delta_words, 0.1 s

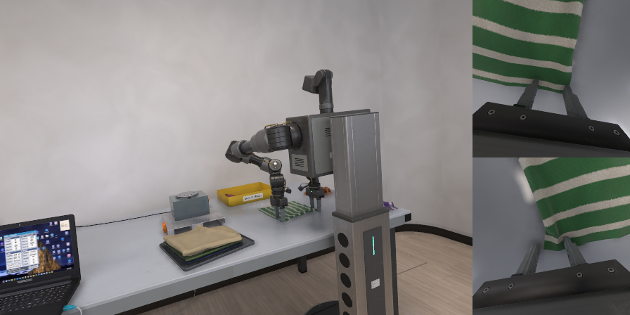R 409 532 1557, 0 100 0, -39 -1 92, 48. L 186 531 1464, 0 100 -1, 39 0 -92, 48. Base. Camera 545, -1 12 99, 99 11 0

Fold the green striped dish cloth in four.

R up 3 near 1 tipaway 0 close 1 L up 3 tipaway 0 open 1 B500500500
